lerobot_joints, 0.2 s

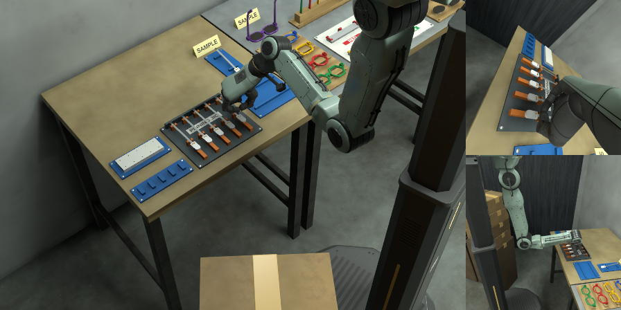R joints 22 2 101 29 -83 -73, 534 -75 46, 10 -15 -98, 65 76 -5, 0, tips 22 48 128, 25 63 131, 8 53 78, -13 51 69. Torso joints 741. Base. Camera -288 944 1324, 43 -50 -75, -80 -60 -5
{"j1.pos": 21.7, "j2.pos": 2.1, "j3.pos": 100.8, "j4.pos": 29.5, "j5.pos": -82.9, "j6.pos": -73.4, "grip.pos": 0, "thumb_x.pos": 22.4, "thumb_y.pos": 47.8, "thumb_z.pos": 128.2, "index_x.pos": 25.4, "index_y.pos": 63.1, "index_z.pos": 130.7, "middle_x.pos": 8.4, "middle_y.pos": 53.2, "middle_z.pos": 78.1, "ring_x.pos": -13.2, "ring_y.pos": 51.1, "ring_z.pos": 68.9, "t1.pos": 741.0, "forward.pos": 0.0, "left.pos": 0.0, "turn_left.pos": 0.0}

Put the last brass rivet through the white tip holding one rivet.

{"j1.pos": 26.0, "j2.pos": 3.1, "j3.pos": 97.1, "j4.pos": 37.6, "j5.pos": -83.6, "j6.pos": -74.3, "grip.pos": 0, "thumb_x.pos": 23.6, "thumb_y.pos": 50.8, "thumb_z.pos": 126.9, "index_x.pos": 26.2, "index_y.pos": 59.5, "index_z.pos": 128.8, "middle_x.pos": 8.4, "middle_y.pos": 53.2, "middle_z.pos": 78.1, "ring_x.pos": -13.2, "ring_y.pos": 51.2, "ring_z.pos": 68.9, "t1.pos": 741.0, "forward.pos": 0.0, "left.pos": 0.0, "turn_left.pos": 0.0}
